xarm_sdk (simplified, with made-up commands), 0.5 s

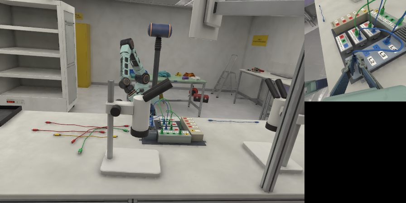R 480 36 82, 18 66 -73, 96 -27 0, 11. Base. Camera 1801 -111 606, -94 12 -31, 10 99 8
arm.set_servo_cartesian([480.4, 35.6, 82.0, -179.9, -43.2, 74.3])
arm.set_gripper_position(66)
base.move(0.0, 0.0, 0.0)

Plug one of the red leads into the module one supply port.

arm.set_servo_cartesian([479.3, 33.2, 81.8, -179.7, -42.1, 74.1])
arm.set_gripper_position(144)
base.move(0.0, 0.1, 0.0)
